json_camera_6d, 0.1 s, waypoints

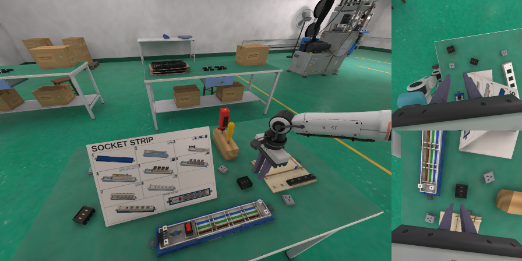R 264 179 602, -1 80 61, -25 -59 77, 21. L -397 160 253, 0 79 61, -25 -59 77, 40. Base. Camera 1388, 0 -79 -61
{"right": {"position": [0.264, 0.179, 0.602], "rotation": [-0.968, 0.143, -0.205, -0.250, -0.589, 0.768], "gripper": 0.021}, "left": {"position": [-0.397, 0.160, 0.253], "rotation": [-0.968, 0.156, -0.196, -0.251, -0.592, 0.766], "gripper": 0.040}, "base": [0.000, 0.000, 0.000]}

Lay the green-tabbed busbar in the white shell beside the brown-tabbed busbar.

{"right": {"position": [0.324, 0.148, 0.643], "rotation": [-0.971, 0.147, -0.190, -0.240, -0.593, 0.769], "gripper": 0.021}, "left": {"position": [-0.397, 0.160, 0.254], "rotation": [-0.968, 0.154, -0.200, -0.252, -0.592, 0.765], "gripper": 0.040}, "base": [0.000, 0.000, 0.000]}
